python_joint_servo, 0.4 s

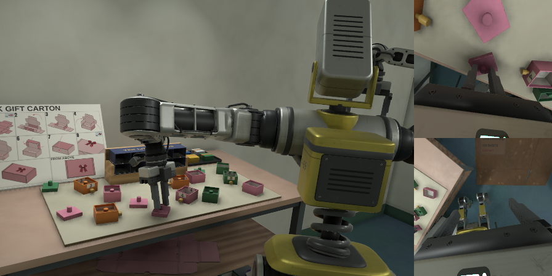R joints 148 45 -116 107 -48 97 -125, 352 -197 342, 0 0 -100, 0 -100 0, 110. L joints 78 129 -102 127 -85 78 -129, 118 451 42, -14 -20 -97, 82 -57 0, 25. Torso joints 366. Base. Camera -832 280 490, 97 5 -23, 7 -99 9
right.servo_j([2.583, 0.788, -2.031, 1.864, -0.843, 1.687, -2.186])
right.gripper.move(0.110)
left.servo_j([1.369, 2.256, -1.778, 2.220, -1.492, 1.354, -2.257])
left.gripper.move(0.025)
torso.move(0.366)
base.move(0.000, 0.000, 0.000)

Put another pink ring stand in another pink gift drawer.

left.servo_j([1.368, 2.253, -1.784, 2.219, -1.496, 1.347, -2.256])
left.gripper.move(0.000)
